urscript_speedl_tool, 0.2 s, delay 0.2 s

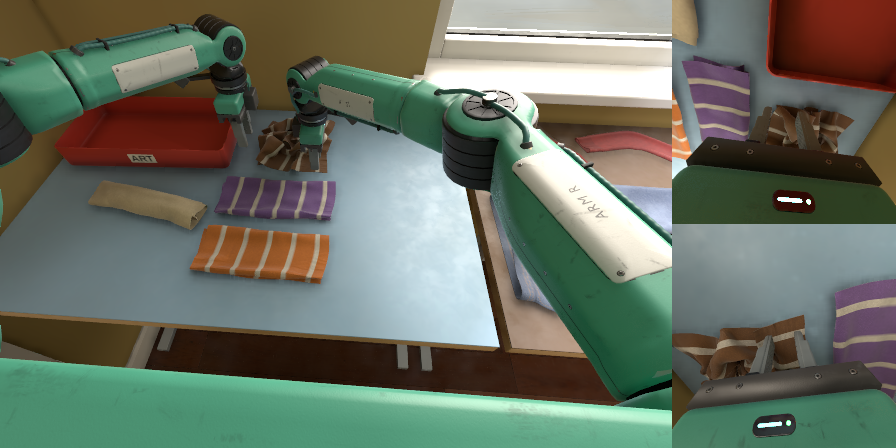R -49 557 599, 0 100 2, -7 2 -100, 31. L -210 490 606, 0 100 -1, 7 1 100, 36. Base. Head 4 54. Camera 572, 0 81 58, 100 0 0

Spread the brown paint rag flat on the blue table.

speedl(in_tool([0.002, 0.013, 0.000, 0.00, 0.00, 0.00]), a=5) # right
rq_move(211) # right
speedl(in_tool([0.000, 0.000, 0.000, 0.00, 0.00, 0.00]), a=5) # left
rq_move(172) # left
set_base([0.000, 0.000, 0.00])
set_head([0.00, 0.00])
